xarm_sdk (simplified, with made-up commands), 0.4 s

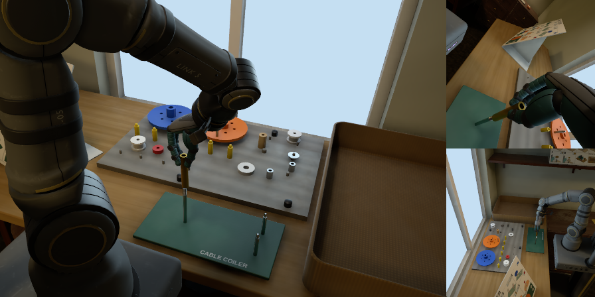R 328 -33 176, 0 -1 -100, 34 94 -1, 5, tips 14 30 104, 21 47 106, 6 49 105. Base. Camera -213 -290 613, 78 26 -56, 34 -94 4
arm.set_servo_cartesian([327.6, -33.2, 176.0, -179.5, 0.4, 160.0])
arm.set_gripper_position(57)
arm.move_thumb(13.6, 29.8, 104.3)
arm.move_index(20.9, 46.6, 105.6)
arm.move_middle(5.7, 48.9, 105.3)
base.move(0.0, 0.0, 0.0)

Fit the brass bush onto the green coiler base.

arm.set_servo_cartesian([329.9, -27.3, 171.3, -176.5, 0.1, 160.0])
arm.set_gripper_position(0)
arm.move_thumb(15.0, 38.2, 101.7)
arm.move_index(19.4, 42.3, 103.9)
arm.move_middle(5.3, 46.0, 103.7)
base.move(0.1, 0.0, 0.0)
